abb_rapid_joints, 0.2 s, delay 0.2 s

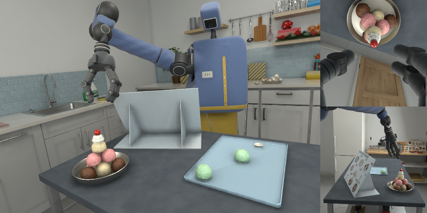R joints 142 56 -132 108 -71 12 48, 781 -448 277, 34 0 -94, 0 100 0, 60, tips 0 -42 177, 15 40 178, -15 40 178. Torso joints 626. Camera 1425 -35 371, -94 -26 -20, -25 96 -9
MoveAbsJ [141.8,55.6,-131.7,108.0,-71.0,11.9,47.8], vmax, fine, tool0;
g_MoveTo 59.6;
Set_thumb [0.0,-41.8,176.8];
Set_index [15.2,40.1,178.2];
Set_middle [-15.2,40.5,177.9];
Set_torso [626.2];

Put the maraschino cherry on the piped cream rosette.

MoveAbsJ [142.0,55.9,-131.7,108.3,-71.1,11.6,47.8], vmax, fine, tool0;
g_MoveTo 59.8;
Set_thumb [0.0,-41.9,176.7];
Set_index [15.2,40.2,178.1];
